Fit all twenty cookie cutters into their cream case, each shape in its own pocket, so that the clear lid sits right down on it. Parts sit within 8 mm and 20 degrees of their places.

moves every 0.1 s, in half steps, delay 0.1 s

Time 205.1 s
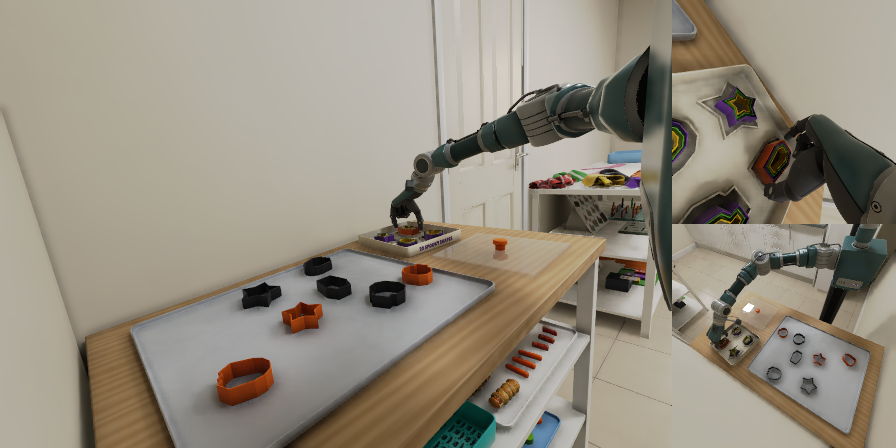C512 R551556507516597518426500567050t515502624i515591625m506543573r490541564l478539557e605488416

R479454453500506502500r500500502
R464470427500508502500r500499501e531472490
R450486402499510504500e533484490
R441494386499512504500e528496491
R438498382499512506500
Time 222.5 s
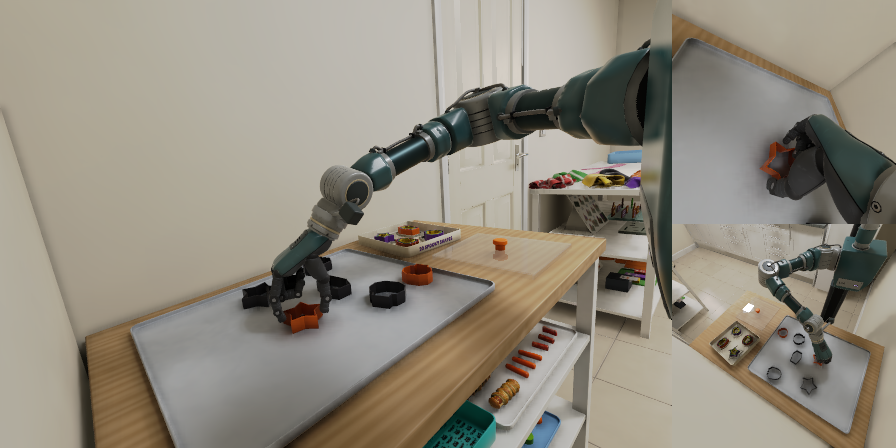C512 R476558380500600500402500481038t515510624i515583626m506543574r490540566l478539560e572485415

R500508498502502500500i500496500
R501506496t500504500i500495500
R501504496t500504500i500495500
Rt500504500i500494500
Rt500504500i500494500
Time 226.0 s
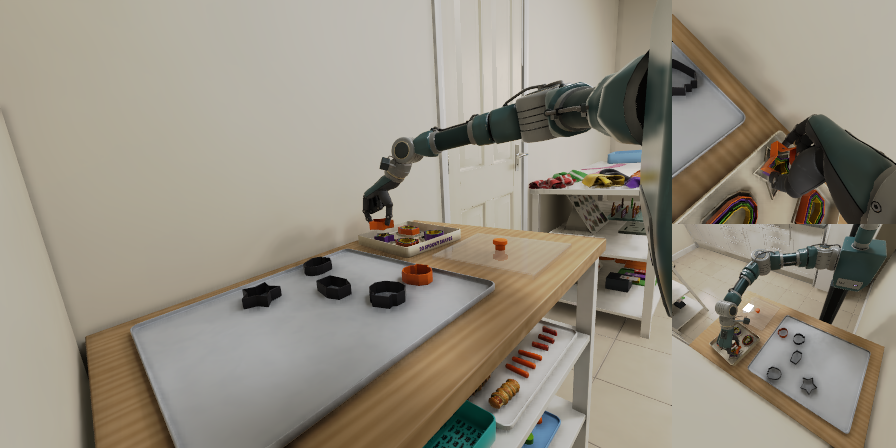C512 R525547488500600499422500562025t515519624i515572625m506545563r490543556l478542551e603487416

R505512507502502500500
R502514498502502500500
R501514496
R499510496
R499506496
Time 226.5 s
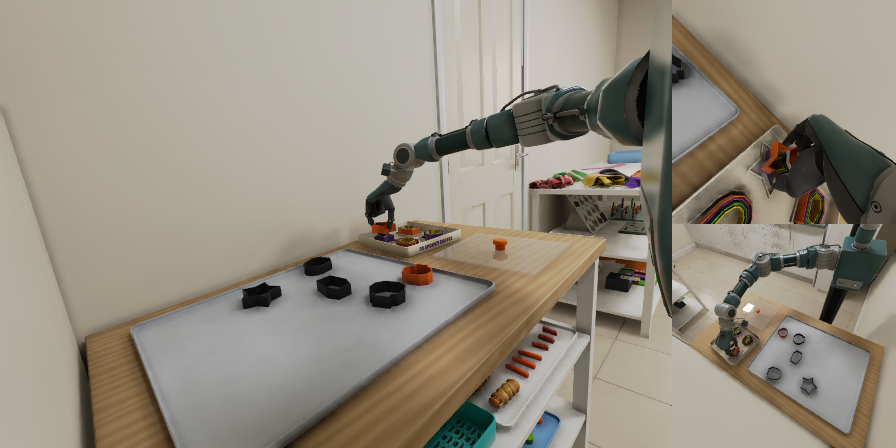C512 R527551491500600500423500564025t515519624i515572625m506545563r490543556l478542551e602489416

Re491498502
R501498496
hold
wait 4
R501496494
hold
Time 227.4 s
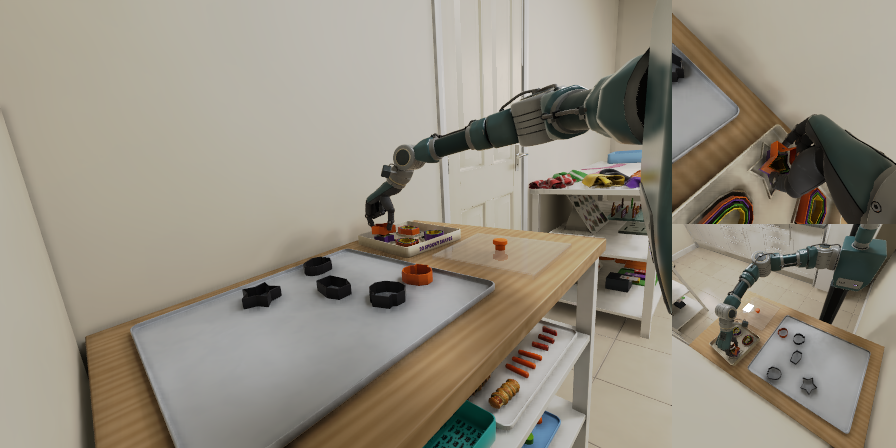C512 R527551491500600500423500564025t515519624i515572625m506545563r490543556l478542551e601489417

R501496496
hold
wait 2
R500500500500504498500
R500504502502508498500
R500506502502508498500
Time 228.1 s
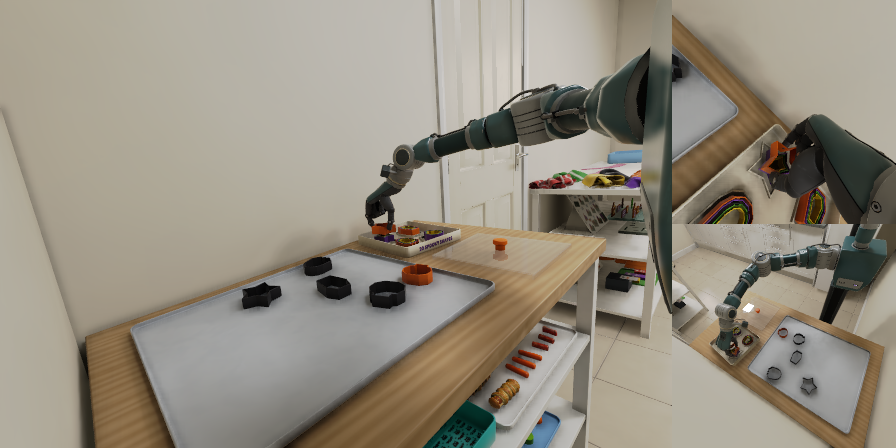C512 R527551491501600500424500565025t515519624i515572625m506545563r490543556l478542551e601489417

R500508498
R501508496
R501508496
R501508496
R501508496
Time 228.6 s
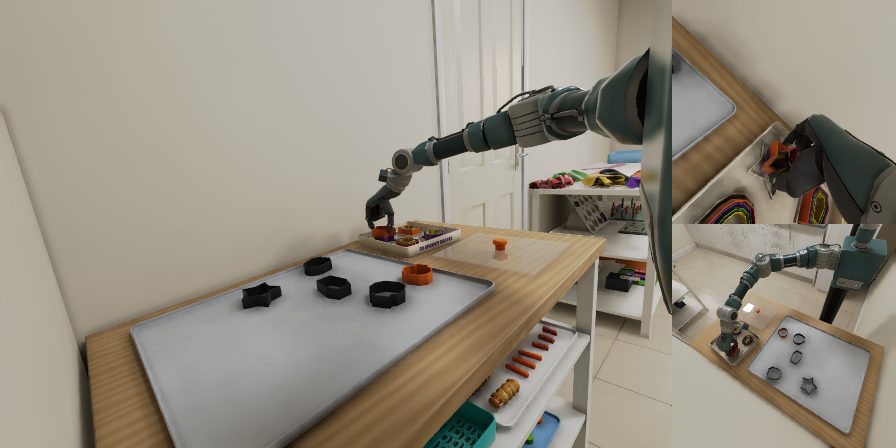C512 R527554492501600501426500567025t515519624i515572625m506545563r490543556l478542551e600489417

R499508496
R499508494500498500500
R499508494
R501508496
R501508496
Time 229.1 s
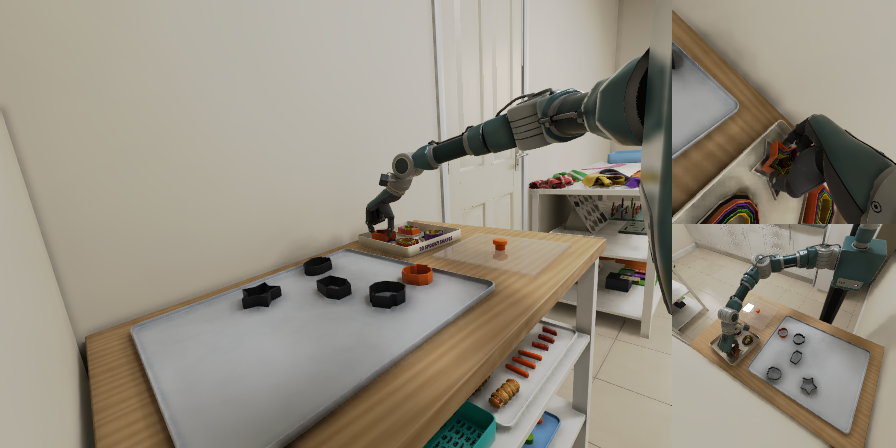C512 R527557492501600501425500566025t515519624i515572625m506545563r490543556l478542551e600490417

R501508496
R499506496
R499504496
hold
hold
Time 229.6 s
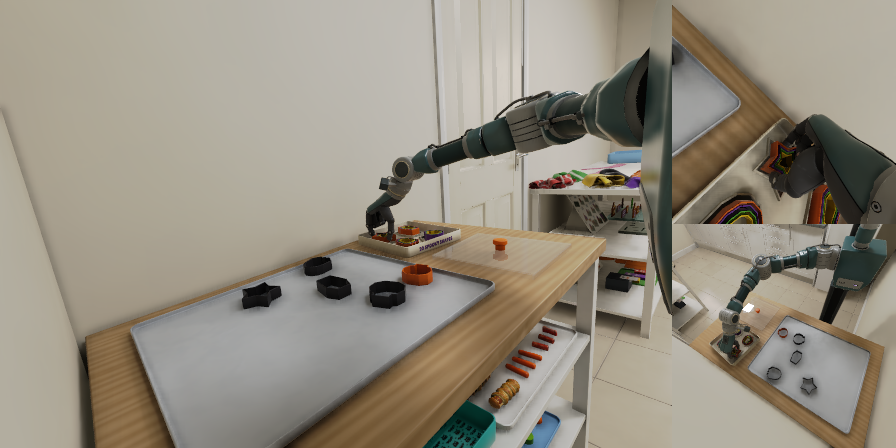C512 R526559492501600501425500566025t515519624i515572625m506545563r490543556l478542551e599491417

R501498496
Rt501505499i501495499
R501500496t500499500i500501500
hold
Rt500499500i500502500
Rt500498500i500502500
Rt500497500i500503500
Rt500491500i500509500m500499505r500499502l500499501
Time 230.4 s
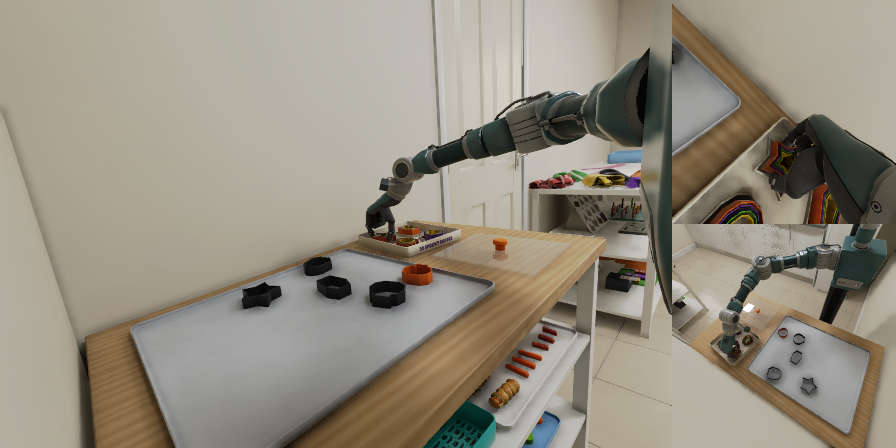C512 R527559492501600501425500566028t515517624i515575625m506545563r490543556l478542551e599492417

R501494496t500487500i500514500m500498507r500498506l501497503
R501482496i500513500m500498508r500499504l501498506
R501466496m500500506r500497504l500499504
R500450490r500498504l500500502
R502444478500504500500m500501502l500500502e515472499
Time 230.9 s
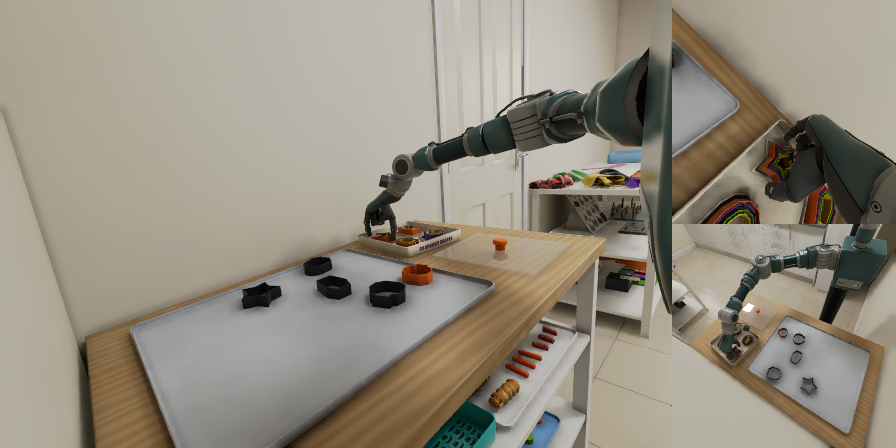C512 R527556492501600501425500566048t515503624i515590625m506543572r490541561l478540556e600490417

R506454452500510500500
R507470424500514500500m500500501r500501502
R510486400500520500500l500500502
R511494384500524500500
R511498376500526500500l501500501
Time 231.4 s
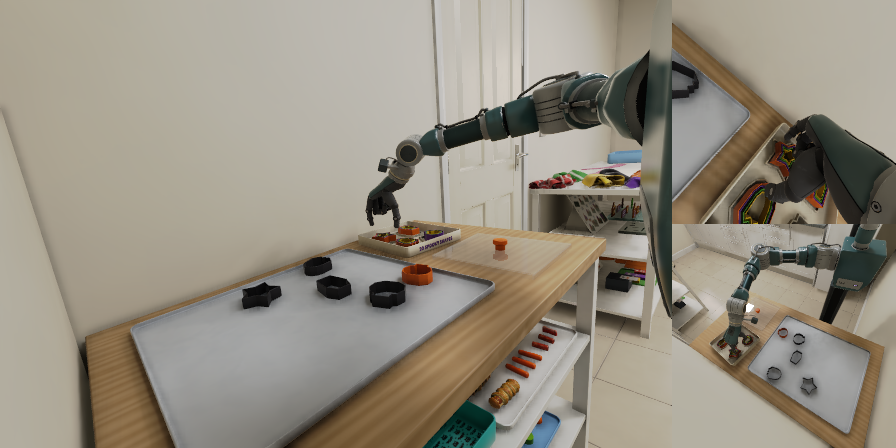C512 R528547477501600501433500574050t515503624i515591625m506544574r490540565l478540558e612484414

R509500373500526500500
R509502373498526500500l501499501
R509506375498526500500
R509514375498526500500
R510522378498526500500e489498504
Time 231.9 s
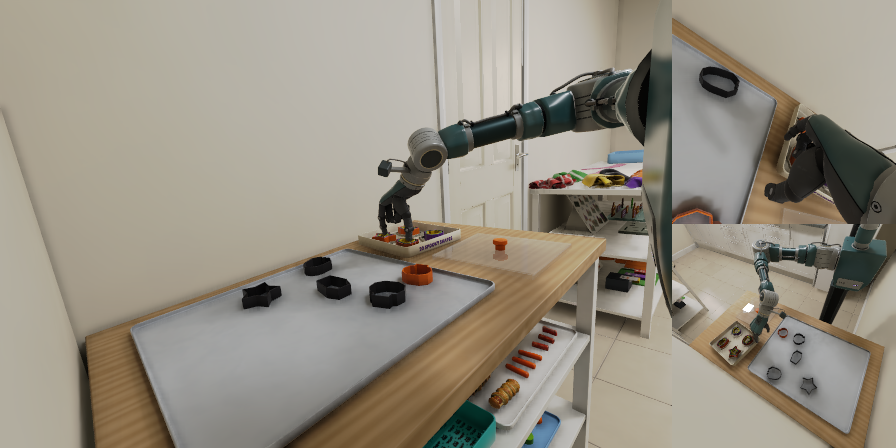C512 R530547444500600502452499588050t515503624i515591625m506544574r490540566l479539560e624486410

R510526390498524500500e480492508
R507524405498520500500e473496511
R506518432498514498500
R505512456496508497500
R503506476
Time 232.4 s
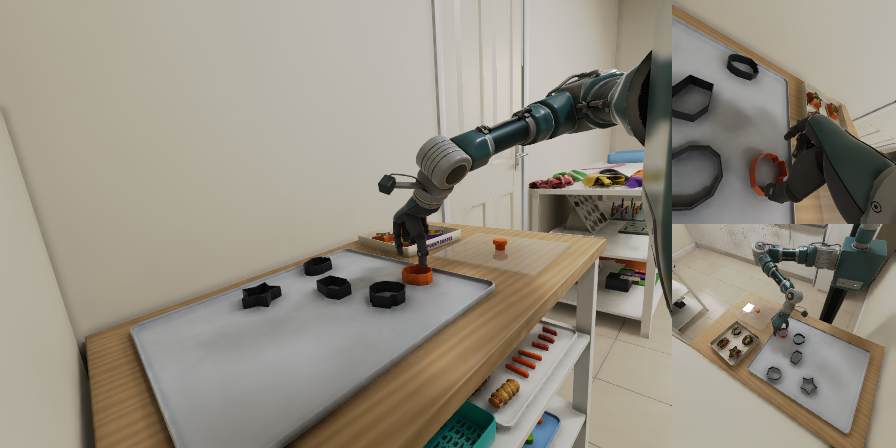C512 R532552418500600501470499596050t515503624i515591625m506544574r490540566l479539560e618485412

hold
R499500496500500500500
hold
hold
hold
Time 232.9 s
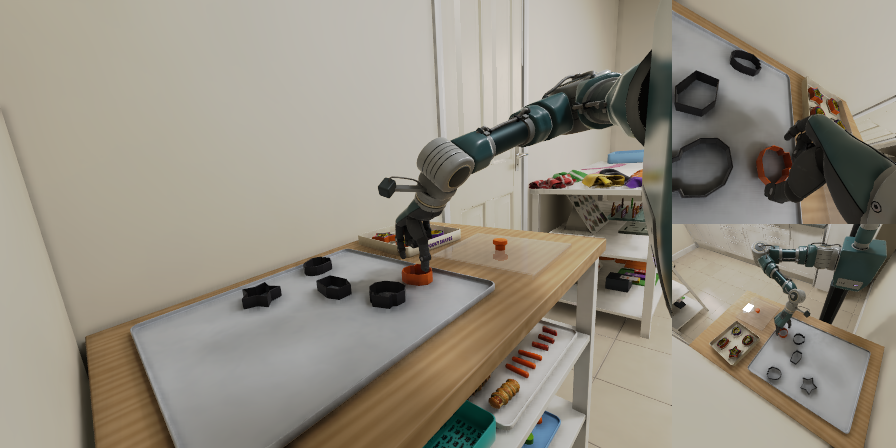C512 R532553415500600500472500596050t515503624i515591625m506544574r490540566l479539560e617485412

hold
hold
R500500498
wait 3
R503508496500502500500t500499500i500501500
R505516495
R505520495
R503518495
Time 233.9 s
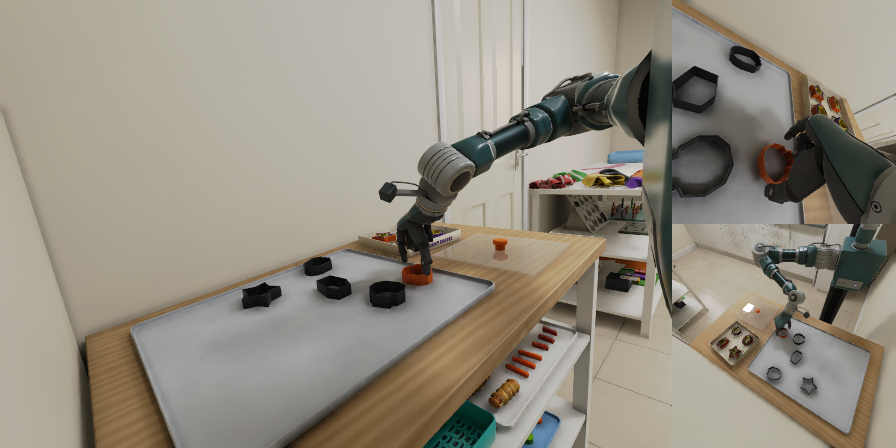C512 R533556415500600500473500596051t515502624i515592625m506544574r490540566l479539560e617486412

R501510496
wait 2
R501500496
Rt500504500i500497500
R500504498t500507500i500494500
R498506498500502502500
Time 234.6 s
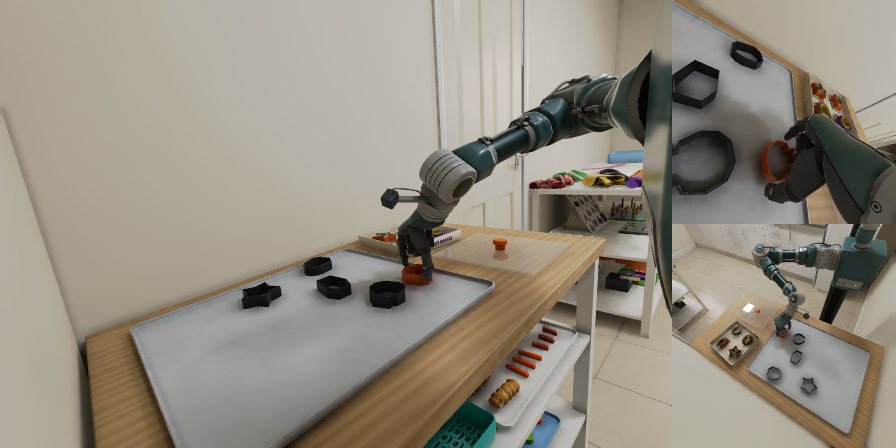C512 R533558415500600500473500596048t515504624i515590625m506544574r490540566l479539560e617487413

R498506498t500506500i500494500
R501504496500500500500t500505500i500495500
Rt500505500i500495500
Rt501500500i500499500
Rt501504500i501495500m500500499l500500499
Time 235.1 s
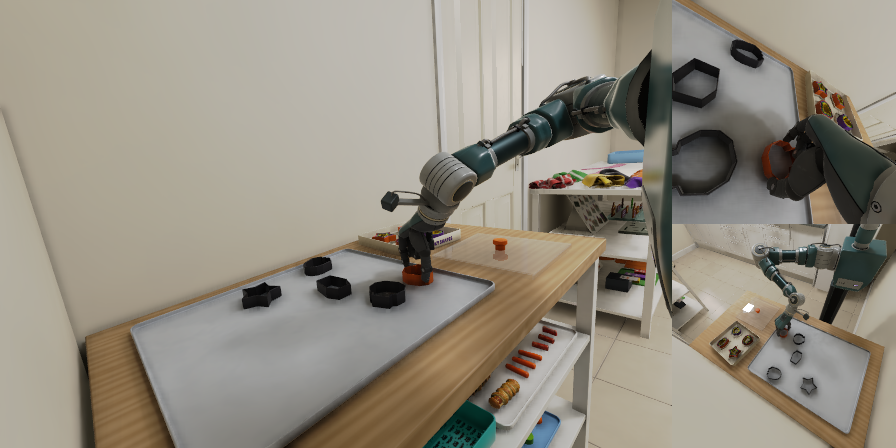C512 R533560415500600500473500596038t515510624i515583625m506544574r490540566l479539560e617487413

Rt501509500i501490500m500500497r500500497l500500497
Rt500512499i501488499l501500497
Rm500500497r500500497
R500496498t500513499i501488499m500500497r500500497l501501497
R500484498m500500497
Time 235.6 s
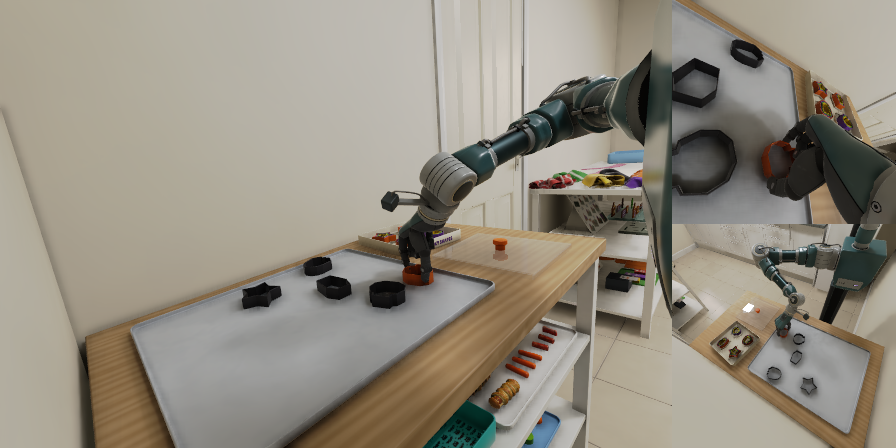C512 R533560415500600500473500596036t515511624i515582625m506544570r490540563l479539557e617487413

R500468498m500500497r500500497l500500498
R500452500500498500500m500500497r500500497l500500498
R503444507500494500500
R513454527502486500500t501513499m500500497r500501498l500501498
R525470550502476500500
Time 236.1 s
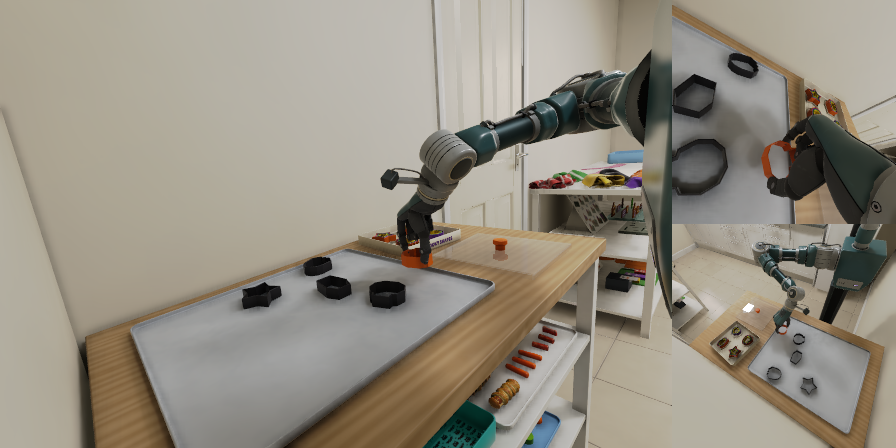C512 R534549416500600500470500595036t515511624i515582625m506544566r490540558l479540553e620486411

R536484577500462500500
R544494597500452500500m500501498r499501499l500501499
R548498607500446500500
R547500609500446500500
R546500605502448502500r500501499l500501499
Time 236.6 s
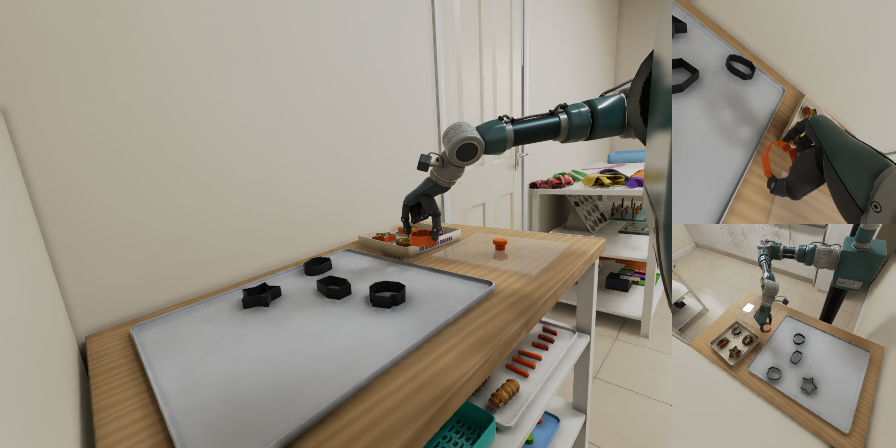C512 R545546441500600499435501576037t515511624i515582625m506545563r490541557l478541552e639491401

R545500601502448500500
R545498599502450500500
R544498597502450500500
R543498592502452500500
R538498583502456500500
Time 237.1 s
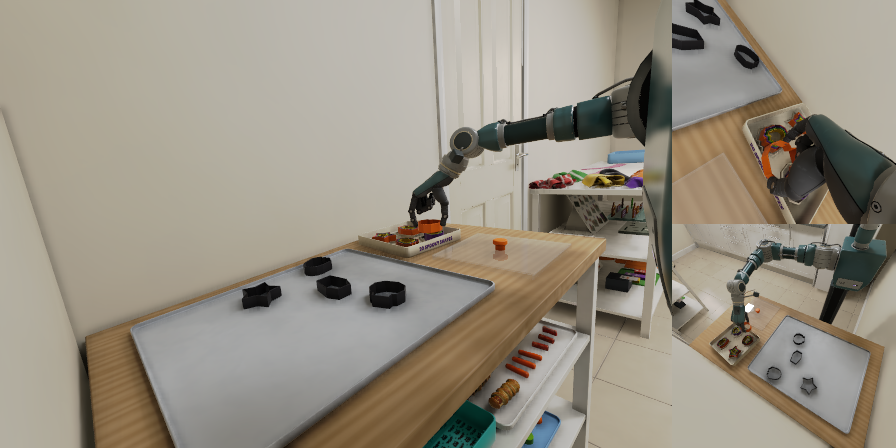C512 R558547469500600499408501539037t515511624i515582625m506545563r490542556l478542551e638491402

R531498569502464500500
R522500551502474500500
R516504532502482500500
R509510514
R505514503502496500500e478490508
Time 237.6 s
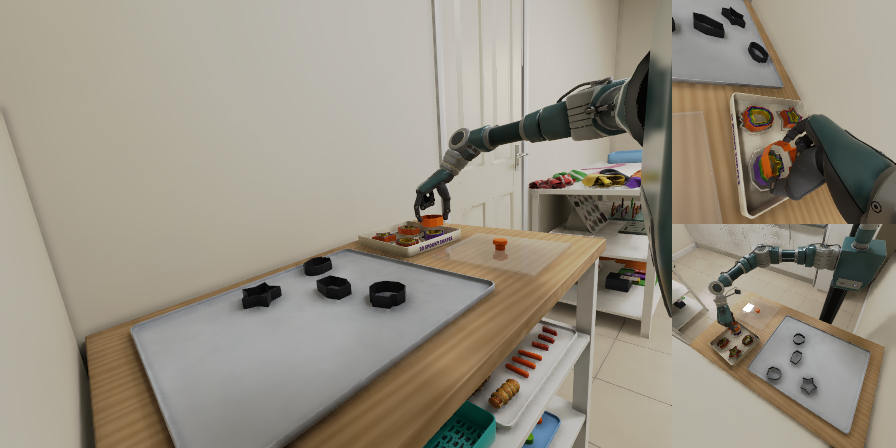C512 R564548484500600500401500514037t515511624i515582625m506545563r490542556l478542551e624489410

R502516498e484488507
R499512496
R499510496t502513499i500488499r500501500
R501502496
hold
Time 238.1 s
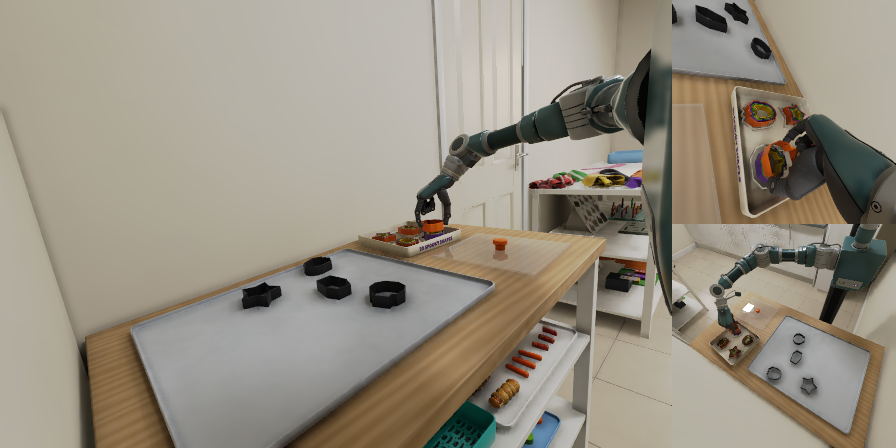C512 R564551484500600500401499513037t515511624i515582625m506545563r490542556l478542551e622488411

hold
R501498496
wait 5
R499496494
Rt499513499
hold
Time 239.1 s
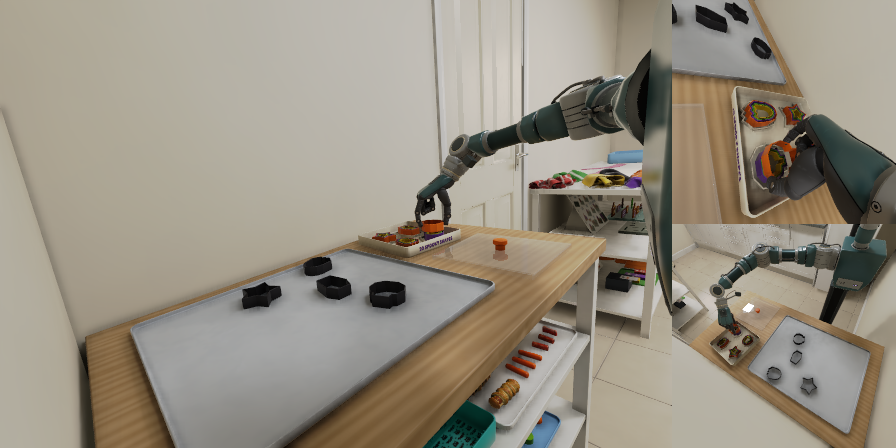C512 R564551484500600500401500513037t516511624i515582625m506545563r490543556l478542551e622488411

hold
R501500494
R504502493500498500500
R504504493
R501506494
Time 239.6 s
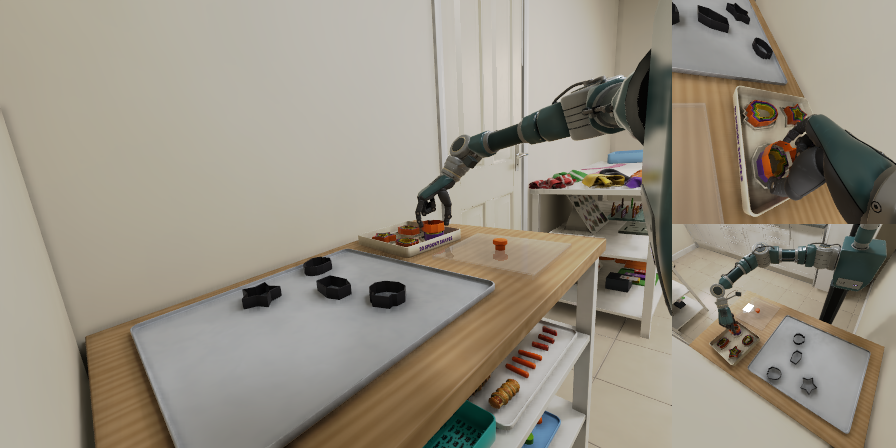C512 R565552484500600500401500513037t514512624i515582625m506545563r490543556l478542551e622488411

R501508496
R501508496
R499508496
R499508496
R499508496
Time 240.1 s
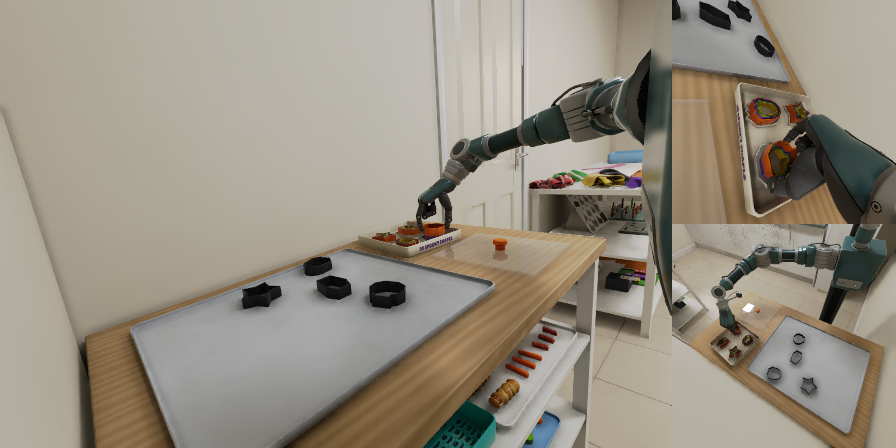C512 R565555484500600500401500512037t514512624i515582625m506545563r490543556l478542551e622489411

R499506496
R499506496
R499508496
R499508496
R501508496
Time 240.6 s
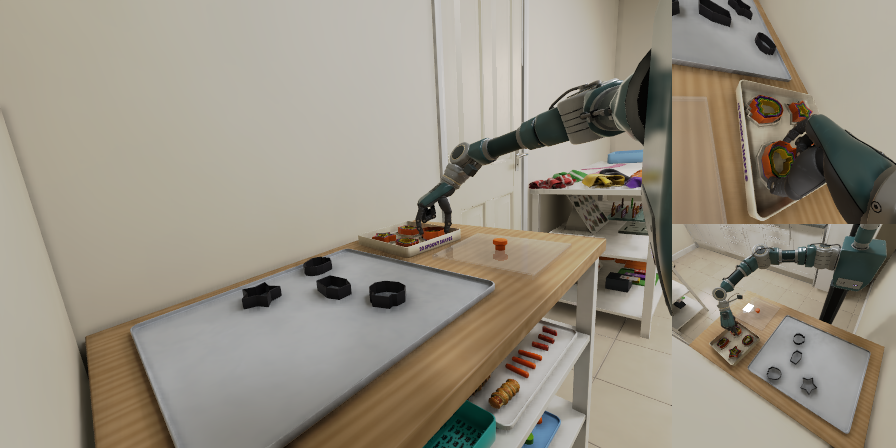C512 R564557484500600500401500513037t514512624i515582625m506545563r490543556l478542551e621490411

R501506496
R501504496
R501502496
hold
hold
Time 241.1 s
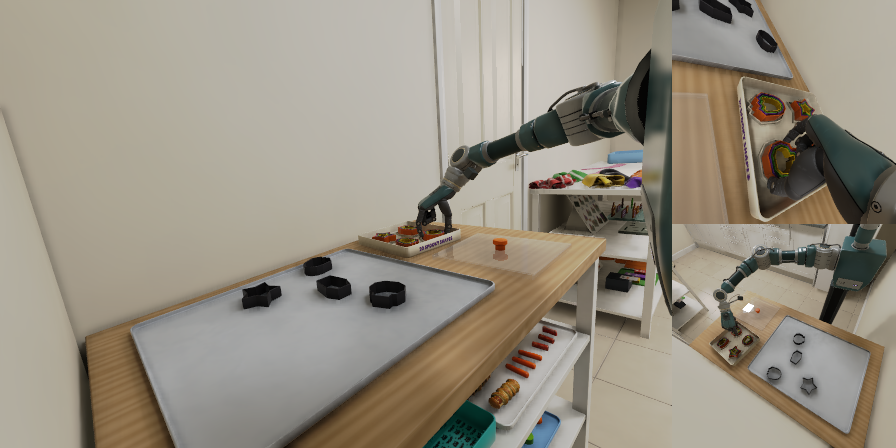C512 R565559484500600500401500513037t514512624i515582625m506545563r490543556l478542551e621490411

R499498496t501510499i501490499
R499500496t500504500i500496500
Rt500499500i500501500
Rt500499500i500501500
Rt500498500i500502500
Rt500498500i500502500
Rt500495500i500505500m500500501r500500501l500500501
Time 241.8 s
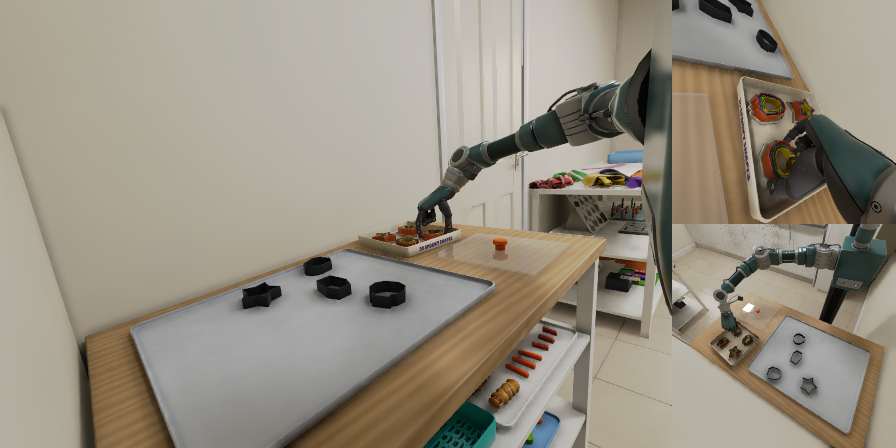C512 R564560484500600500401500513041t514509624i514585625m506545563r490543556l478542551e621491411

R501494496t500490500i500510500m500499505r500499502l500498504
R501482496t500487500i500513500m500499506r500498506l501497504
R499466496t501490500m500500506r500499504l500499503
R493450495m500500506l500500502
R484442489i501501500m500500505r500500502l500500502
R460452478500496500500
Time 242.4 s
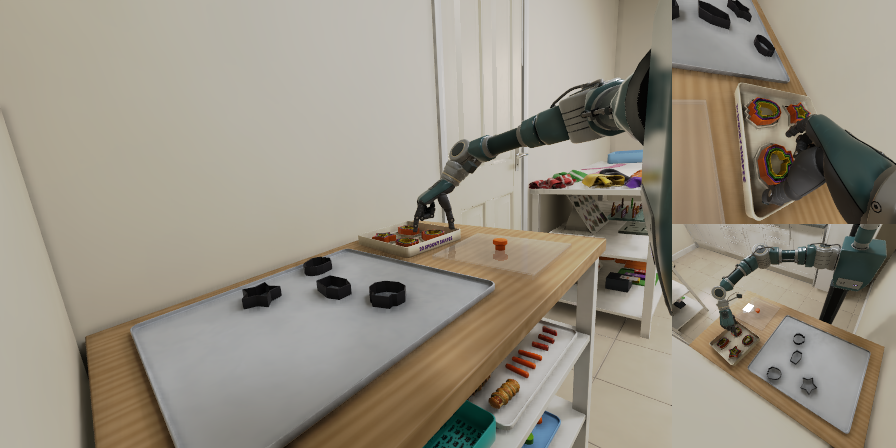C512 R564553484500600500401500513062t515495624i514599625m506544570r490541561l478540555e622489411

R433470466498490498500m500500502r500500502l500500502e476484507
R407486455500488498500r500500502e464486515
R390494447500488500500r500500502l501500502e458486514
R385498444500486500500r500500502
R383498444500486500500
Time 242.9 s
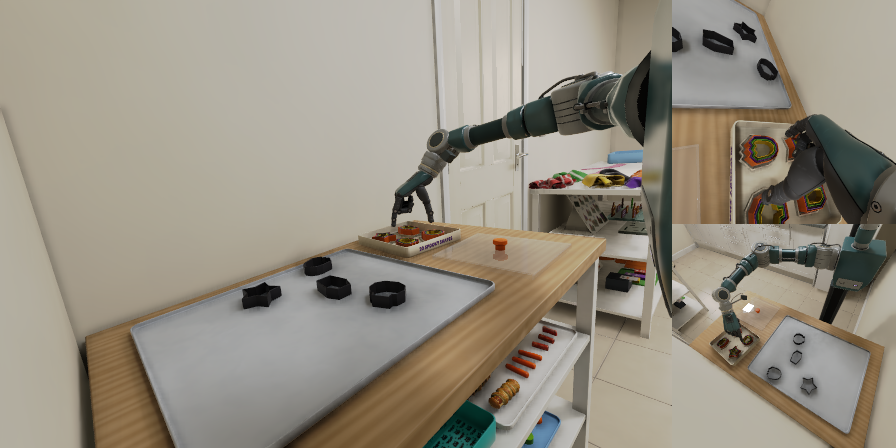C512 R544547475500600500400500505062t515494624i515599625m506544574r490541564l478540558e617485412

R385500444500486500500r500499501l500499501
R385500444500486502500e428492514
R385500444500486502500e422492511
R384504446500486500500e411496509
R384512446500486500500
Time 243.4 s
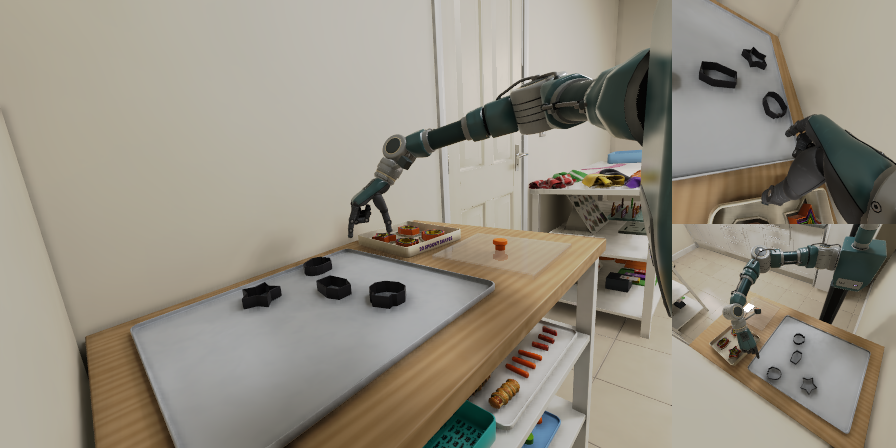C512 R512547461500600500400500491062t515494624i515599625m506544574r490540566l478539560e598482416

R386518447500486500500
R400520451500488502500
R415520456502490502500e422516493
R441514470502492500500
R463508480
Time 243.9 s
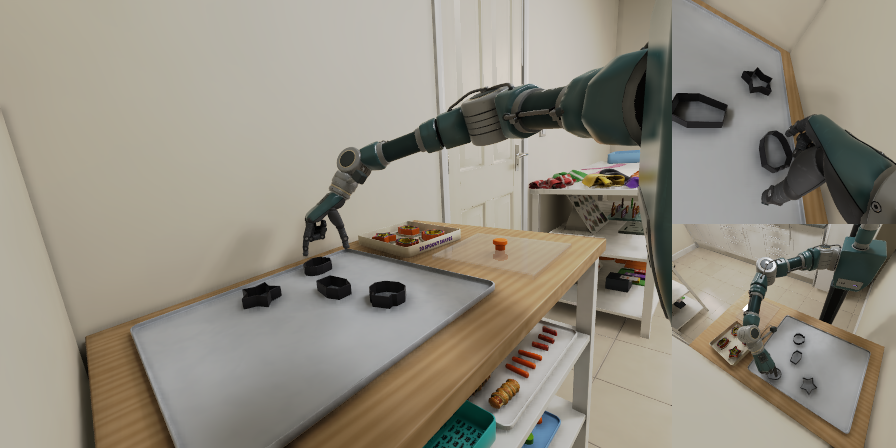C512 R483552448500600499402500479062t515494624i515599625m506544574r490540566l478539560e575485416

R484502489500498502500
R495498495
hold
hold
hold
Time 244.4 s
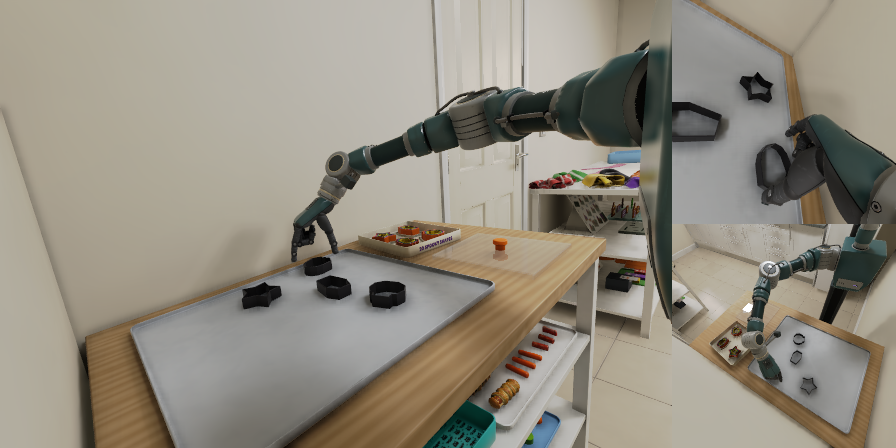C512 R478553446500600499403500477062t515494624i515599625m506544574r490540566l478539560e570486415

R505510497t500505500i500495500
R506522499
R506526499502502500500t500505500i500495500
R502520498t500505500i500495500
R503514496t500505500i500495500
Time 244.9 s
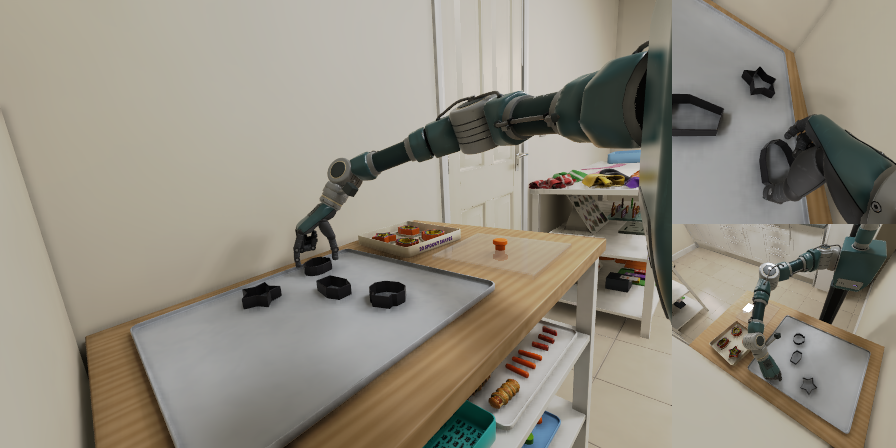C512 R479557446500600500403500478053t515500624i515593625m506544574r490540566l478539560e570488415

Rt500505500i500495500
R501502496t500505500i500495500
Rt500501500i500499500
Rt500504500i500496500
Rt500509500i500491500m500500497r500500498l501501498
Rt500512500i500488500r500500497
Rm500500497r500500497l501501497
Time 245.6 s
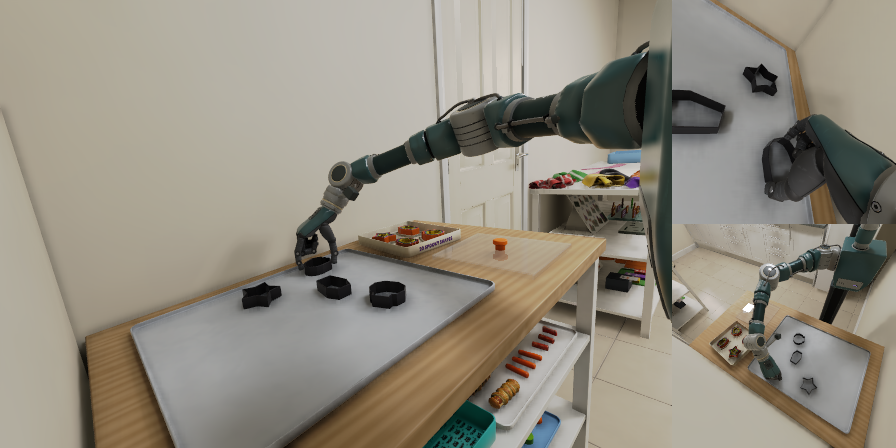C512 R479559446500600500403500478046t515505624i515588625m506544574r490540565l479539559e570490415

R500496498t501513500i501487500m500500497r500500497
R500484498m500500497r500500497l500500498
R501468496m500500497r500500497l500500498
R503450496500502498500e502472498
R508444500500506498500t500513500m500500497r500500497l500501498e508468500
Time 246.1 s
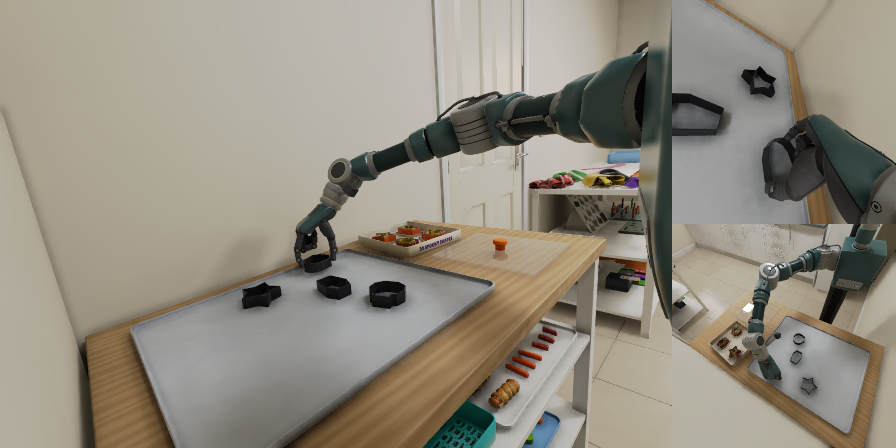C512 R479556446500600500403500478045t515505624i515587625m506544568r490540561l479540555e571488415

R524454505500520500500e532464502
R542472513500536500500m500500497r500501498l500501498
R563484523500554500500
R576494528500568500500m500501498r499501499l500501498e580464500
R578498528500572500500
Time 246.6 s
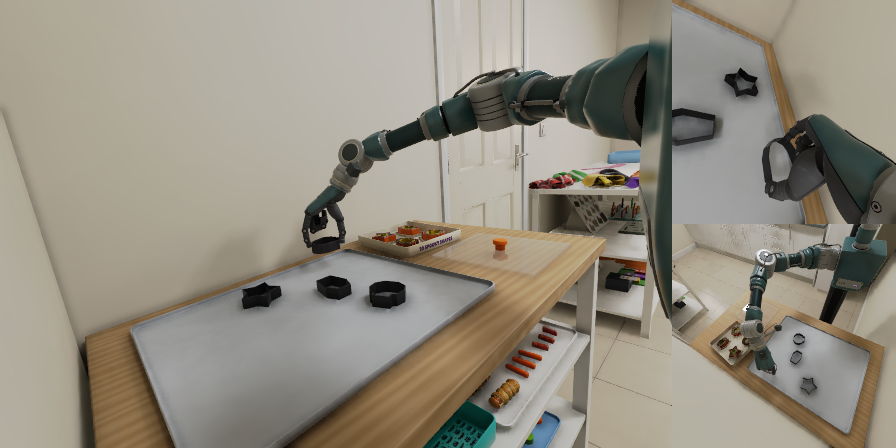C512 R487546450500600500400500504045t515505624i515587625m506544565r490541558l478541552e582477416

R575498525500570500500m500501499r500501499
R573498525500570498500e549472489
R572498527500570498500e552504496
R576500529500572498500r499501499e557530499
R579498532500576500500e555544501
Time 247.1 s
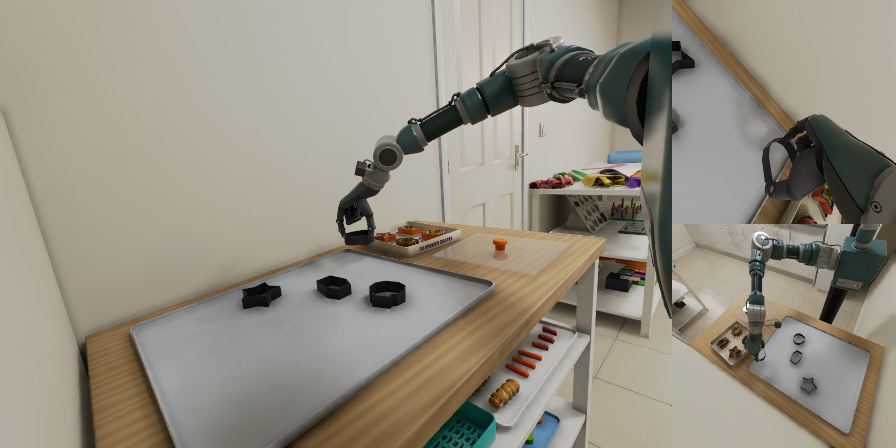C512 R508546458500600500423501564046t515505624i515587625m506545563r490542557l478542551e599469414

R583498533502580500500e551552500
R583498533502580498500e535548501
R580498530500574498500
R570498526500566498500
R557498522500554498500
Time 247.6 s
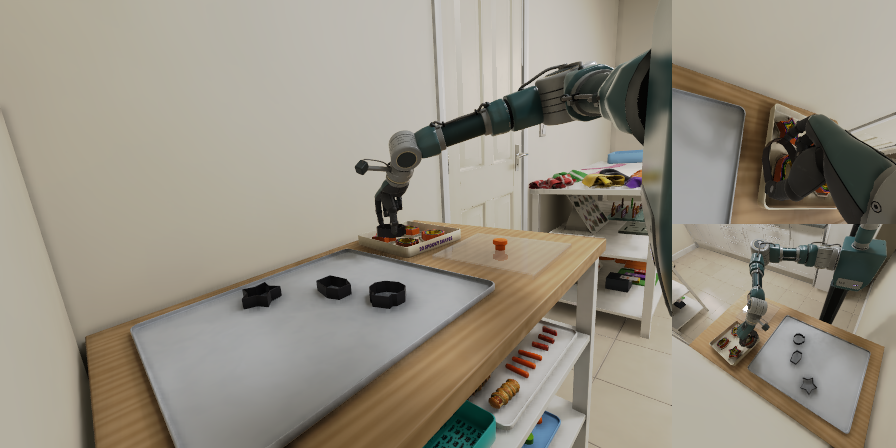C512 R530546467500600500483500598046t515505624i515587625m506545563r489542556l478542551e612480414

R542498515500540498500
R527500507500526500500
R514502503500514500500
R506506501
R502512498
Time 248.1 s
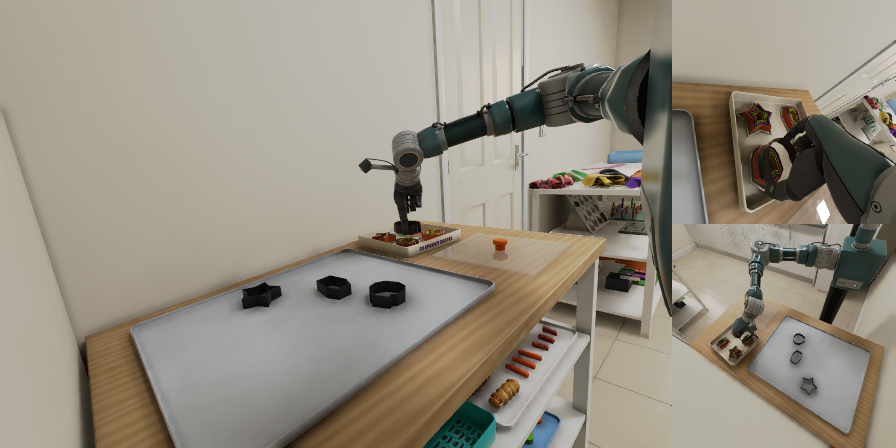C512 R540546471499600500516500599046t515505624i515587625m506545563r489542556l478542551e612481414

R501516496
R501516496
R498514498500502500500
R500510498
hold
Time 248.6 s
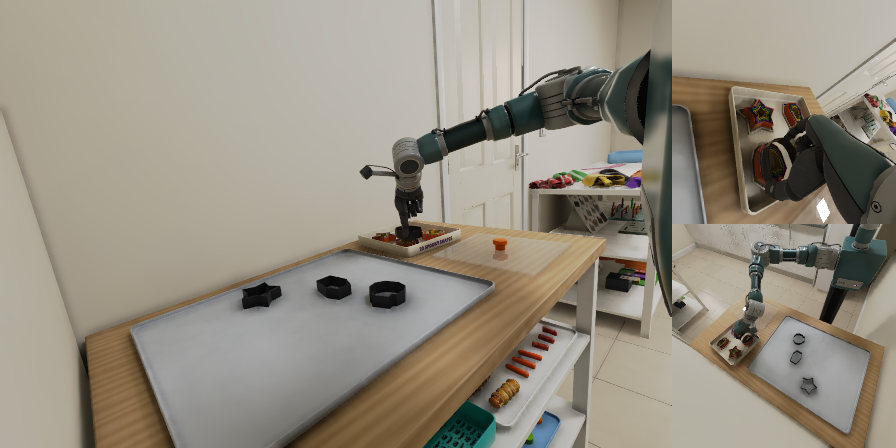C512 R541551471500600500517500599046t515505624i515587625m506545563r489542556l478542551e611482414

R501500496
hold
hold
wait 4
R496500499
R494502501
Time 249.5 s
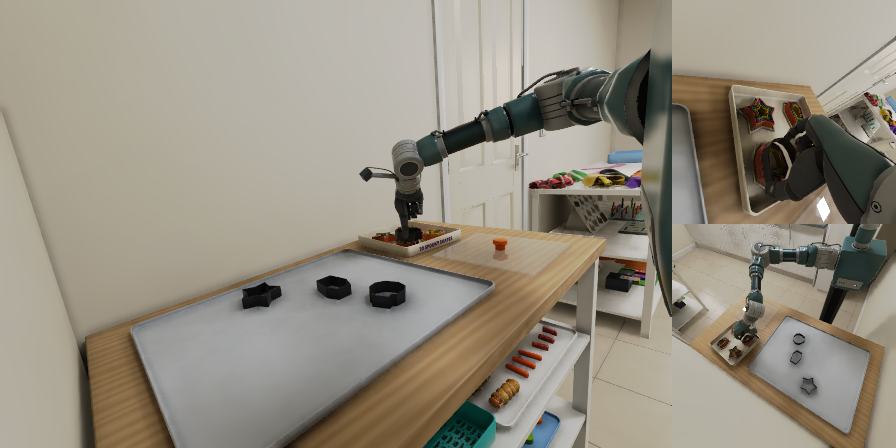C512 R540551471500600500517500599046t515505624i515587625m506545563r489542556l478542551e611482414

R494504501
R496506499
R500508498
R501508496
R501508496
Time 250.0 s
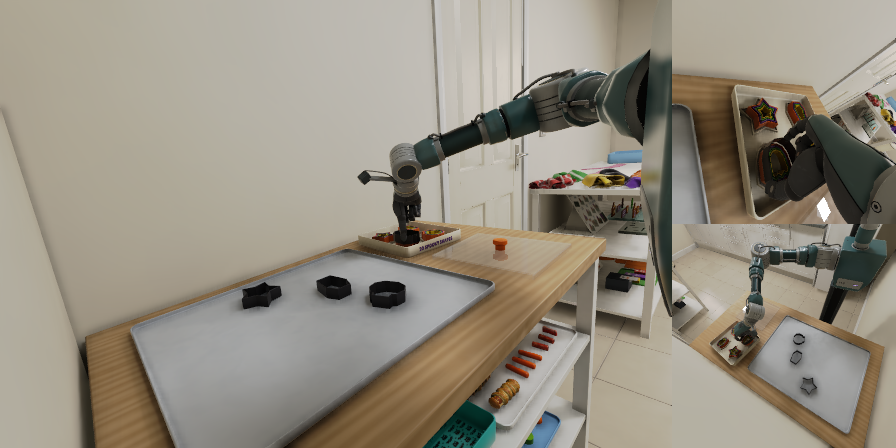C512 R539553472500600500517500599046t515505624i515587625m506545563r489542556l478542551e609483414

R501508496
R500510498
R500508498e494496501
R501508496
R499506496
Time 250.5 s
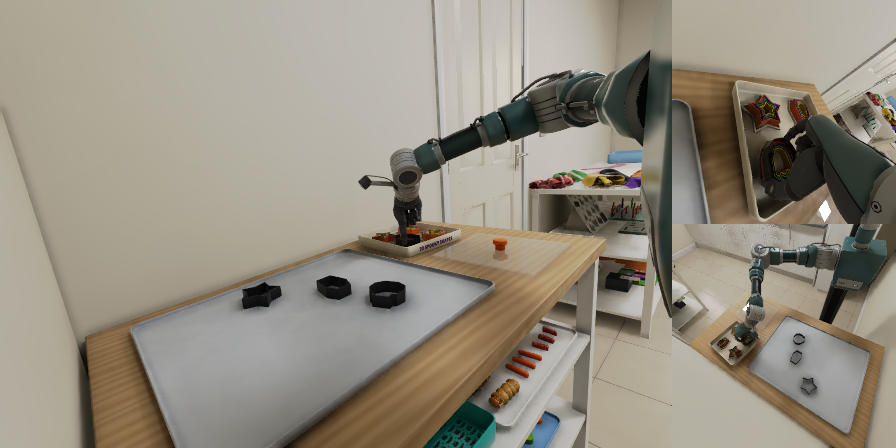C512 R539556472500600500517500599046t515505624i515587625m506545563r489542556l478542551e609483415

R501508496
R500508498
R500508498
R501506496
hold
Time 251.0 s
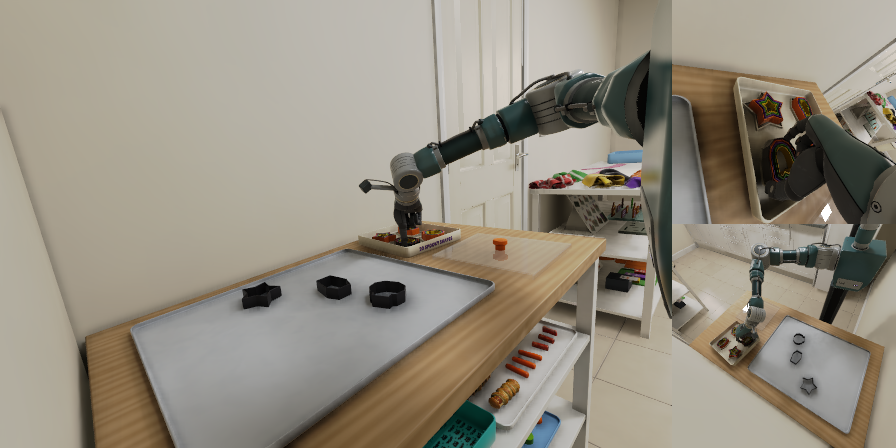C512 R539559472500600500517500599046t515505624i515587625m506545563r489542556l478542551e608483415

hold
Rr500501500
Rt500506500i500494500
Rt500499500i500501500r500499500
Rr500499500
Rt500498500i500501500
Rt500498500i500502500
R498498498t500497500i500503500
Rt500492500i500509500m500499504r500498502l500500502
Rm500498507r500499506l501498505
Rm500498508r500500505l500499503
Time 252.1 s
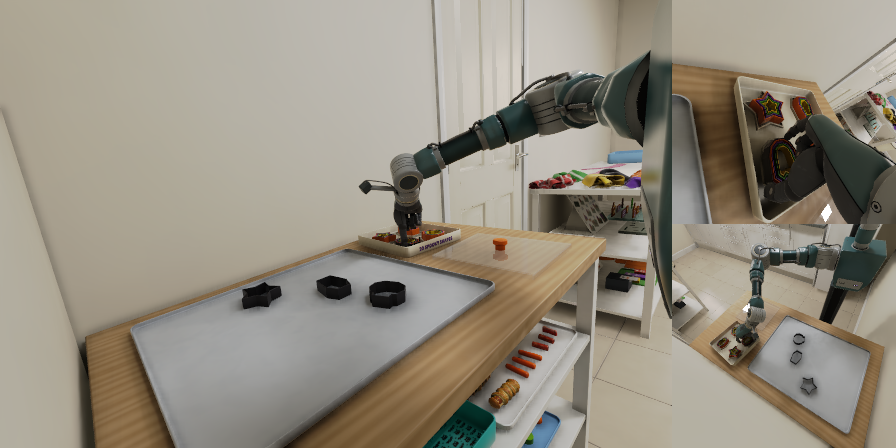C512 R539559472500600500517500599054t515500624i515593625m506545564r490541557l478542551e608483415

Rm500500506r500500504l501498505
R500490498m500500504
R500474498r500500502
R500458492500498500500r500500502l500500502
R497446485500494500500m500500501r500500502
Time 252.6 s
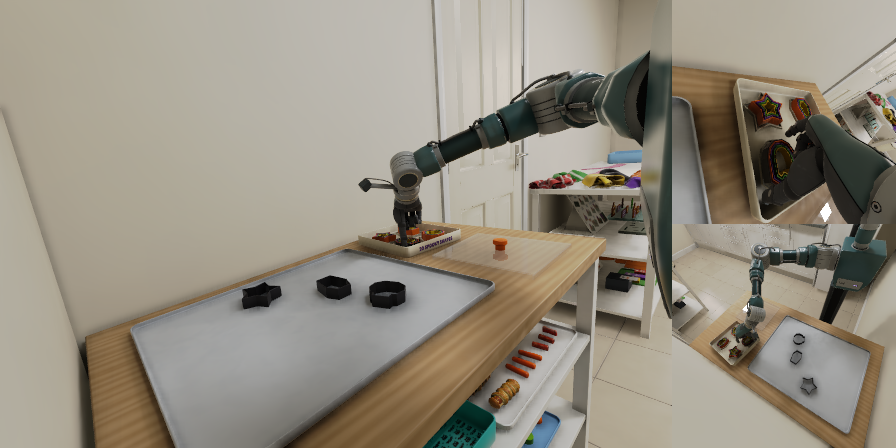C512 R539557472500600500517500599061t515495624i515599625m506543573r490541563l479539558e608483415

R491448465500480500500r500500502
R482464439500462500500
R475480413500446500500r500500501e544502486
R467492391500434500500e544502484
R463498380500426500500
